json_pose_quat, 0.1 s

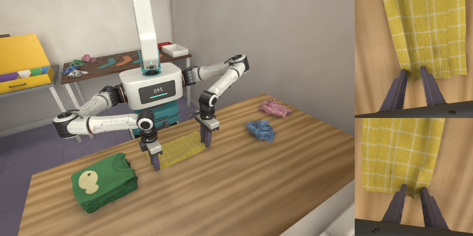R 431 -143 814, 0 0 -100, 100 7 0, 31. L 413 138 814, 0 -1 -100, -100 -6 0, 30. Base. Camera 960 -233 1450, -75 31 -59, 42 91 -6
{"right": {"position": [0.431, -0.143, 0.814], "rotation": [0.002, 0.682, 0.732, 0.000], "gripper": 0.031}, "left": {"position": [0.413, 0.138, 0.814], "rotation": [0.001, 0.729, -0.684, 0.003], "gripper": 0.030}, "base": [0.000, 0.000, 0.000]}

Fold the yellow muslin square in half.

{"right": {"position": [0.429, -0.143, 0.811], "rotation": [0.000, 0.682, 0.731, -0.002]}, "left": {"position": [0.412, 0.138, 0.811], "rotation": [-0.001, 0.729, -0.684, 0.001], "gripper": 0.031}}
